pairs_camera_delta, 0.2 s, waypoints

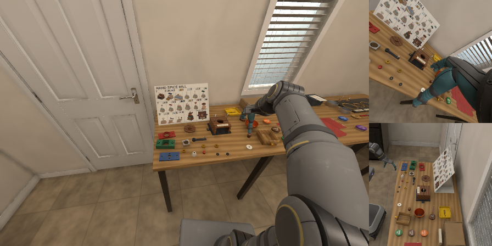R 268 2 538, 0 78 63, 6 -63 78, 81, tips 13 -10 103, 18 89 104, 3 90 105. Base. Camera 630, 0 -78 -63

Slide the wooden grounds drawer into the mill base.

position x=+0 y=+0 z=+0 | base forward=+40 left=-38 turn_left=+3.3
